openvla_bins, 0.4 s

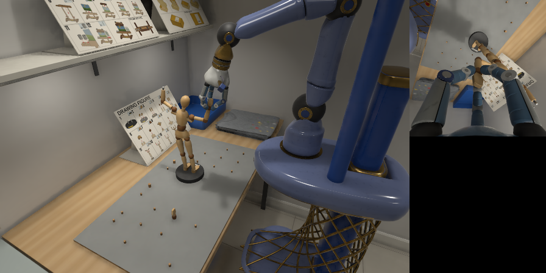R 19 -114 891, -22 79 57, -89 -40 21, 11, tips 0 -14 147, 13 7 146, -12 6 146. Base. Camera 1514, -3 -86 -50

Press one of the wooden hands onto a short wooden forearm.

127 120 124 122 137 113 0 128 128 128 128 128 128 128 128 128 128 128 128
